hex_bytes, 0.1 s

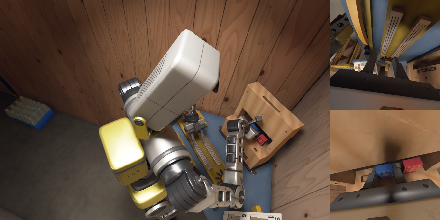R 461 849 529, 72 61 32, 41 0 -91, 40. L 177 934 505, 26 77 -59, 91 0 40, 44. Base. Camera 1018, -1 79 61, 100 1 0

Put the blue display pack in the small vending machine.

8008008008008008008C98008008008008008009AA800800800
